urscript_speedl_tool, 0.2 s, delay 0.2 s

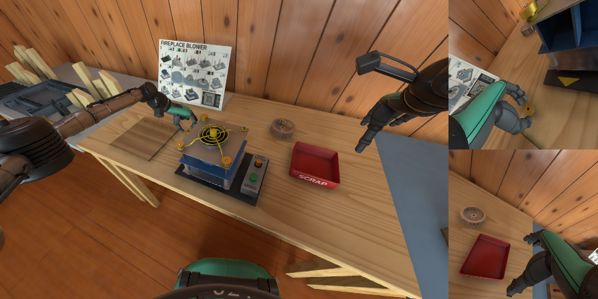R 348 261 275, 0 100 0, 63 0 78, 96, tips 15 -12 123, 21 106 124, 4 106 125, -13 107 122, -28 104 102. L -176 454 525, 0 100 1, -90 0 -43, 32, tips 14 -24 124, 24 -73 126, 6 -71 125, -10 -42 57, -22 -40 52. Base. Head 4 41. Camera 481, -1 75 66, 100 1 0

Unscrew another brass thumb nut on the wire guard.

speedl(in_tool([0.000, 0.000, 0.000, 0.00, 0.00, 0.00]), a=5) # right
rq_move(0) # right
set_thumb([0.000, 0.000, 0.000]) # right
set_index([0.000, 0.000, 0.000]) # right
set_middle([0.000, 0.000, 0.000]) # right
set_ring([0.000, 0.000, 0.000]) # right
set_little([0.000, 0.000, 0.000]) # right
speedl(in_tool([-0.004, 0.001, -0.202, 0.00, 0.00, 0.00]), a=5) # left
rq_move(150) # left
set_thumb([0.000, 0.000, 0.000]) # left
set_index([0.000, 0.000, 0.000]) # left
set_middle([0.000, 0.000, 0.000]) # left
set_ring([0.000, 0.011, 0.014]) # left
set_little([0.001, 0.000, 0.018]) # left
set_base([0.000, 0.000, 0.00])
set_head([0.00, 0.00])
